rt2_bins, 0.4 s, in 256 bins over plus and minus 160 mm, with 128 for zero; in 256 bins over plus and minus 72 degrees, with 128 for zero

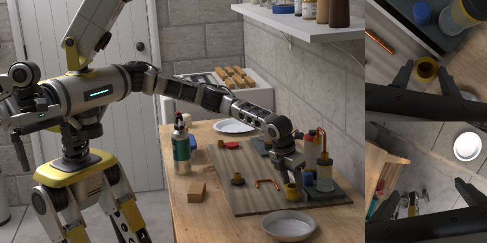R 339 -360 346, 22 -1 -97, -9 -100 0, 110. L 606 334 69, 7 23 -97, 95 -30 0, 50. Base. Camera 1368 -1006 772, -64 71 -29, 75 65 -8

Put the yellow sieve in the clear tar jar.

0 128 128 128 128 128 128 0 107 152 170 128 128 132 160 128 128 128
